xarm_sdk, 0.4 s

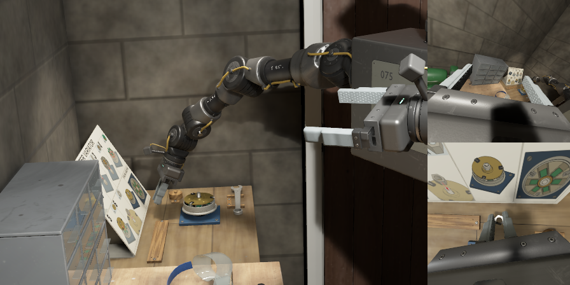R 320 -862 57, 43 -13 -89, -29 -96 0, 18. L 506 214 595, 44 -89 -7, -87 -45 22, 110. Base. Camera 1101 948 865, -46 -83 -31, -87 50 -6
right.set_servo_cartesian([320.4, -861.8, 57.0, 179.8, -26.5, -17.0])
right.set_gripper_position(138)
left.set_servo_cartesian([505.9, 214.3, 595.4, 107.8, -76.7, 9.0])
left.set_gripper_position(850)
base.move(0.0, 0.0, 0.0)

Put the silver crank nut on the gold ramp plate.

right.set_servo_cartesian([273.4, -818.5, 105.7, 179.9, -26.4, -13.2])
right.set_gripper_position(3)
left.set_servo_cartesian([505.1, 215.5, 595.6, 107.7, -76.8, 9.1])
